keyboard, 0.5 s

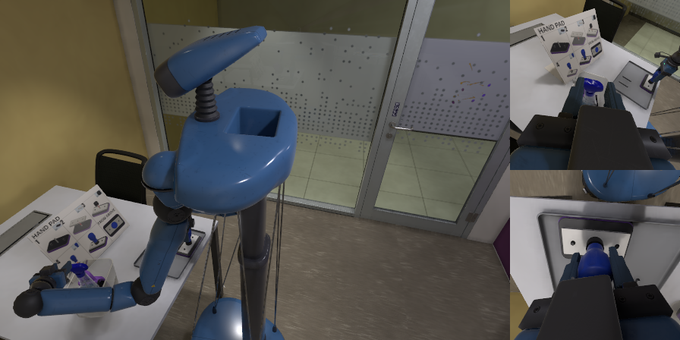R -354 1198 1138, 0 100 0, -5 0 -100, 46. L -692 905 708, -20 41 89, 98 0 22, 36. Base. Camera 1281, 0 56 83, 100 0 0

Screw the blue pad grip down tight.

R> r2 q45 z10
